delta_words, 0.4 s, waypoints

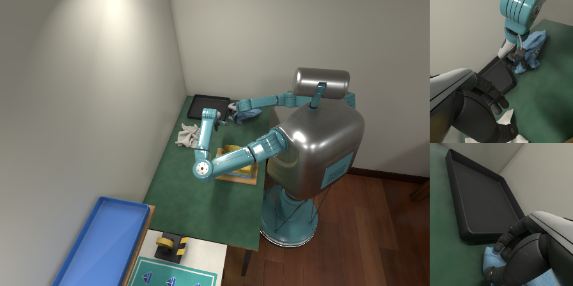R 59 1147 1133, -4 100 7, -49 -8 87, 26, tips 15 26 125, 21 68 125, 4 67 125. L -40 1018 926, 0 100 0, -13 0 -99, 28, tips 15 -26 124, 21 -68 125, 4 -68 125. Base. Camera 1195, -4 78 62, 100 5 0

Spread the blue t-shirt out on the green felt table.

R right 1 down 32 away 1 tipaway 0 close 1t500502500i500500500m500500500 L right 0 open 1t500500500i500500500m500500500 B500500500
